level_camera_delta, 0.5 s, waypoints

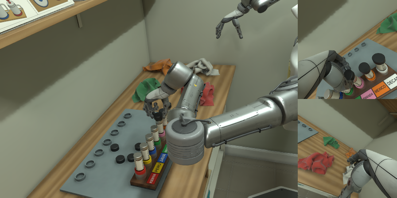R 379 500 1491, 0 100 0, -87 0 49, 104, tips 9 -10 133, 25 112 135, 7 113 135, -11 113 131. L -36 640 998, 0 100 0, 93 0 -37, 30, tips 15 -28 134, 25 -74 135, 6 -74 135, -11 -46 60. Base. Camera 1602, -6 49 87, 99 12 0

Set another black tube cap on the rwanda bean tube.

R500500500 L500502499500500500485t500486497i499507499m500507498r500501500 B500500500
